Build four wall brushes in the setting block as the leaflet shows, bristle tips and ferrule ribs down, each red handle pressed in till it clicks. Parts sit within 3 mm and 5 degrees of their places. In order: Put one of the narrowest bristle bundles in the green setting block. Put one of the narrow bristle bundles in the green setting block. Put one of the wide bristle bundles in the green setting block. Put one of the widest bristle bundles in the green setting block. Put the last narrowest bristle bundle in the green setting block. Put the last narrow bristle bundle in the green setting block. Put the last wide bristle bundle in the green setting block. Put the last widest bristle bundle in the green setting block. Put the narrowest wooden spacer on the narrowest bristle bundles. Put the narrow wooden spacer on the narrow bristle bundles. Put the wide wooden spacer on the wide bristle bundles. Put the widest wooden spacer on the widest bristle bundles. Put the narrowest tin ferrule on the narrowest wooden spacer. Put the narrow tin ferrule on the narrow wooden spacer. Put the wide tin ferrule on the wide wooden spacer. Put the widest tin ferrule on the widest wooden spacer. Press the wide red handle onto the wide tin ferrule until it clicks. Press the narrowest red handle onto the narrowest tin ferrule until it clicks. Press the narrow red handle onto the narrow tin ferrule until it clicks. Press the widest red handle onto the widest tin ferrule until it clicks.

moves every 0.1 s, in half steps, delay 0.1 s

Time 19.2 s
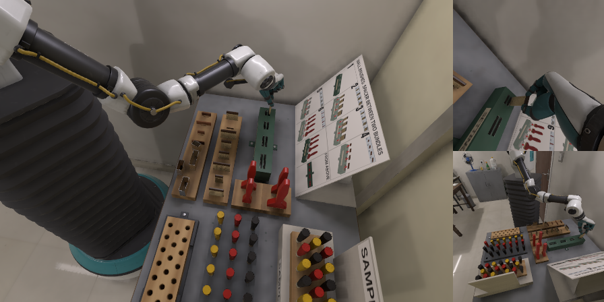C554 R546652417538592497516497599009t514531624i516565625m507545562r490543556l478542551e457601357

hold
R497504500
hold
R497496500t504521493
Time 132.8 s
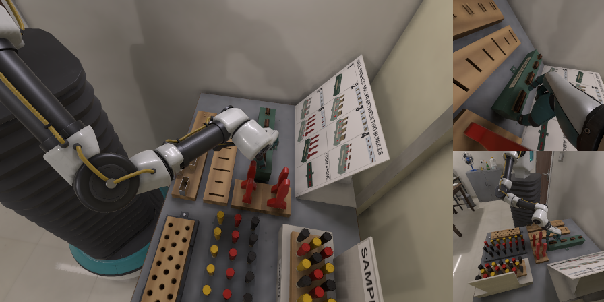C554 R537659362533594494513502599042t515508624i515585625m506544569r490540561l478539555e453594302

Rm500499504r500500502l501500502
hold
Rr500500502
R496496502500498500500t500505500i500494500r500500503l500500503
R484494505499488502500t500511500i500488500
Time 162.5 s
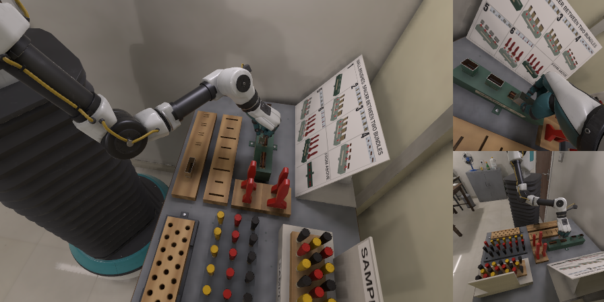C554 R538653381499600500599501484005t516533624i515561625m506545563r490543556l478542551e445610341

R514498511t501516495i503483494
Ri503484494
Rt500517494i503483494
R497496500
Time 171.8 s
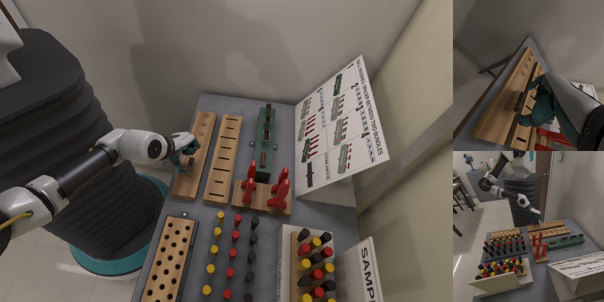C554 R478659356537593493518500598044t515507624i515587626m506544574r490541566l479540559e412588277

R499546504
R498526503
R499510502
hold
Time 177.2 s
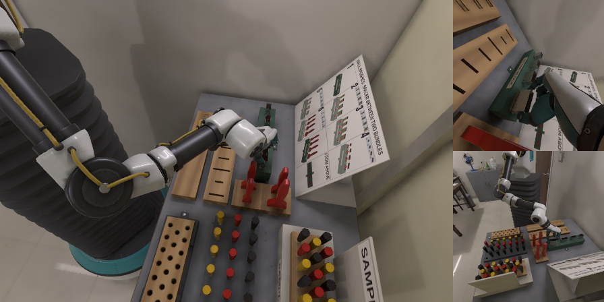C554 R537658363538592494516499599035t516512624i515580626m506545563r490543556l478542551e450595300

R497510500t500516498
R497514500
R499510502
R499506502
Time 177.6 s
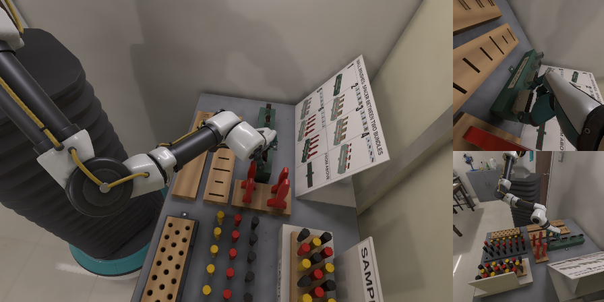C554 R537660363539592495516499599035t516512624i515580626m506545563r490543556l478542551e450596301

hold
Ri501486498
hold
Rt500515499
Rt500508500i500493500
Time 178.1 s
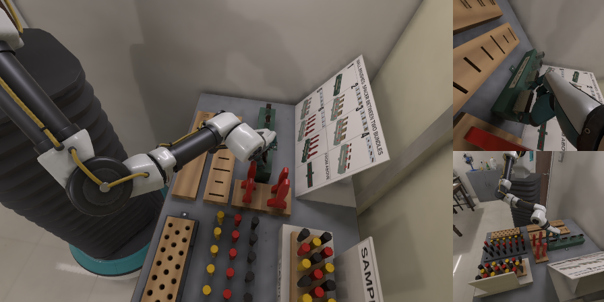C554 R537661363539592495516499599036t515512624i515579625m506545563r490543556l478542551e450596302

R499498502t500501500i500500501
R499496502t500498500i500502500
Rt500496500i500504500
R499482502t500495500i500506500m500499503r500499502l500499502
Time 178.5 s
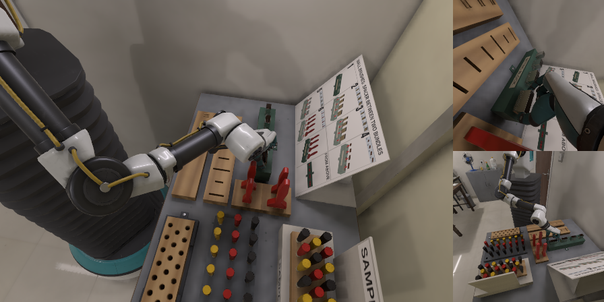C554 R537661362538592495516499599038t515510624i515581626m506545563r490543556l478542551e450596302

R498464503t500497500i500506500m500499506r500500504l500499504
R499440502t500499500i500503500m500500506r500499503l500499503
R499420502t500501500m500500506r501497504l501498503
R500426500m500500505r501498504l501499503
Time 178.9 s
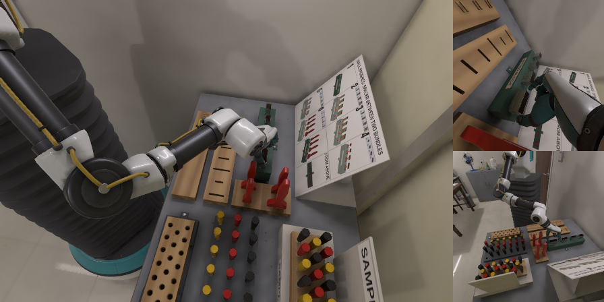C554 R537655363539592495516499599045t515506625i515587626m506544569r490542559l478540555e451593299

R497456500r500499504l501499504
Rm500500502l500500503
Rr500500502l500500502
Rr500500502
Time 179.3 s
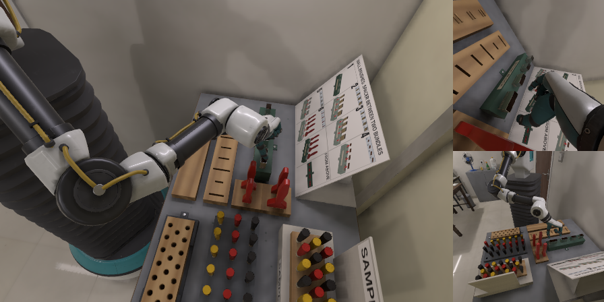C554 R537646362539592495516499599044t515507625i515587626m506544574r490540564l478539559e454586293

hold
R498496506 B500500498
R497496513498498499500 B501500495
R497496520498496499500 B502500491
R498498529500494500500 B502500488
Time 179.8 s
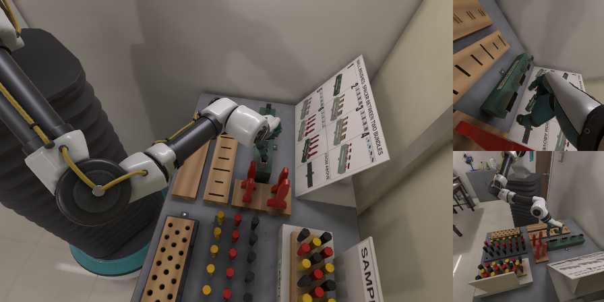C554 R537646362539592494516500599044t515507625i515587626m506544574r490540566l478539560e454587294

R499498534500494500500 B502500485
R497498540500492500500 B503501482
R494496544500492500500 B503501479
R493496548500490500500 B503500478
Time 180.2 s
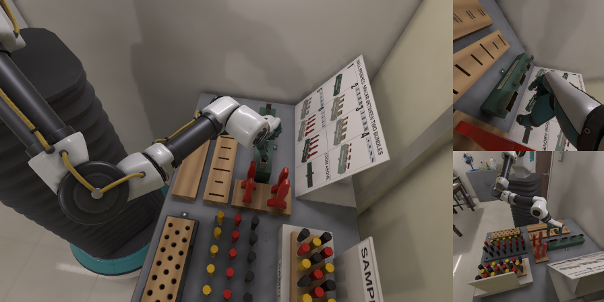C554 R537646362539592494516500599044t515507625i515587626m506544574r490540566l478539560e451592297

R495496549500490500500 B504500478
R495498549500490500500 B504500478
R498498549500492500500 B504500478
R496498548500492500500 B503500478
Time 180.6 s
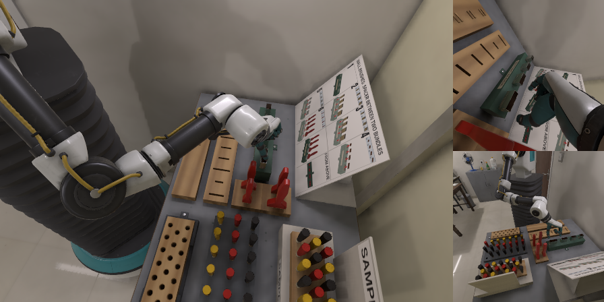C554 R537646362539592494516500599044t515507625i515587626m506544574r490540566l478539560e447597302

R495496542500492500500 B503501480
R493496538500492500500 B503501482
R495496532500494500500 B503500485
R498498526500494500500 B502500488
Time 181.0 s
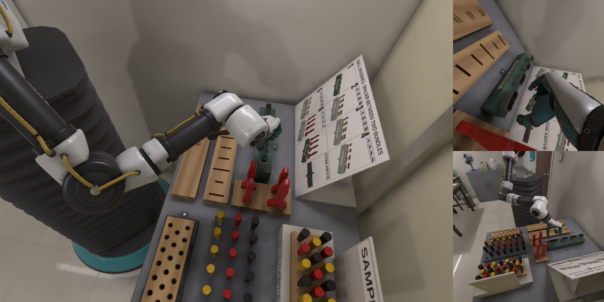C554 R536646362538592494517499599044t515507625i515587626m506544574r490540566l478539560e445601306

R499498517 B501500493
R497496510 B500500496
hold
hold
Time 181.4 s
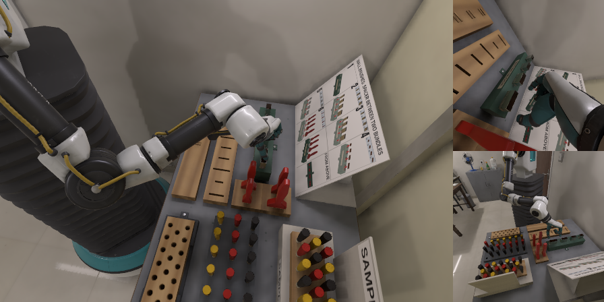C554 R537646362538592494517499599044t515507625i515587626m506544574r490540566l478539560e444603308

hold
hold
R498472499502512501500t500506500i500496500
R496446495503526502500t500511500i500491500
R492434491505538504500t500510500i500491500
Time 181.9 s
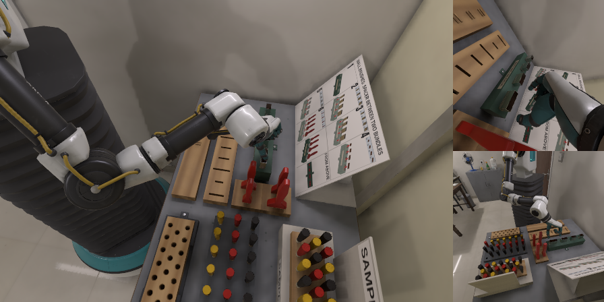C554 R537645362538592494518499598042t515508625i515586626m506544574r490540566l478539560e444603308

R490444487506542505500t500510500i500490500
R489454484506544505500t500508500
R489466481506544505500t500502500i500493500
R486478482506544505500t500503500
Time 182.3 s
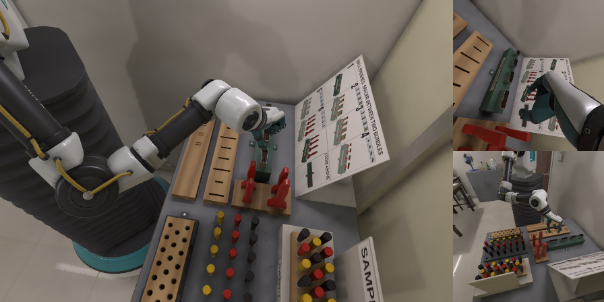C554 R535634359533594488543496590023t515521625i515574626m506544574r490540566l478539560e442602304

R488488480506544505500t501503499i501493499
R486494479506544505500t501511498i502488497m500500498r500501498l501500498
R486496476506544505500t500501500i500500499m500500501r500501500l501500500
R484496475506546505500i499504501m500500501r500500501
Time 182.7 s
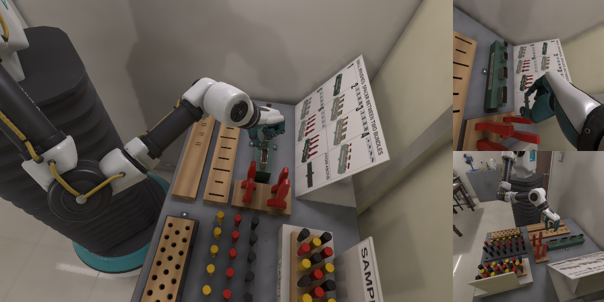C554 R533632355526595484568494574013t516526624i516565625m507544573r490540565l479539559e439603303

R487498475504544505500l500500501
R486498476504544505500
R486498476506544505500
R486498476506546505500
